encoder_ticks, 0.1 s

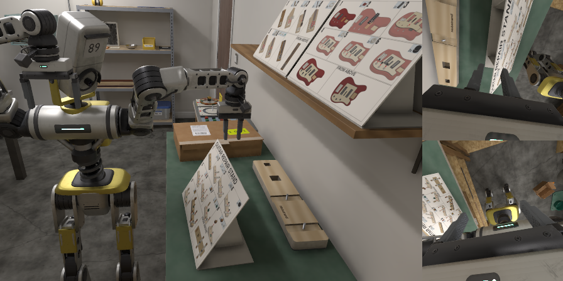R joints 157 6 -104 76 -25 103 -111, 278 22 512, 0 0 -100, 0 -100 0, 110. L joints 132 8 77 103 48 86 66, 160 550 353, 0 0 -100, 0 -100 0, 36. Torso joints 474. Base. Camera 1111 347 783, -90 12 -42, 12 99 4
3830,2117,869,2913,1766,3217,789,110,3549,2134,2920,3219,2597,3030,2797,36,474,0,0,2048

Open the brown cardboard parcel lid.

3831,2118,869,2915,1767,3217,790,110,3550,2135,2919,3220,2596,3029,2796,36,474,-1,0,2048
